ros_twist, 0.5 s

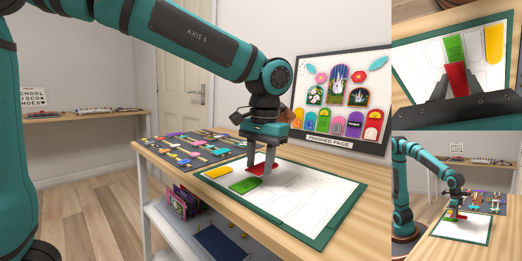R 366 -485 49, 0 0 -100, 57 82 1, 41. Base. Camera -111 -457 249, 93 29 -23, 30 -96 1

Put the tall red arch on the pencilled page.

twist: {linear: {x: -0.183, y: -0.123, z: -0.021}, angular: {x: 0.00, y: 0.00, z: 0.00}}
gripper: {position: 0.035}
cmd_vel: {linear: {x: 0.000, y: 0.000}, angular: {z: 0.000}}
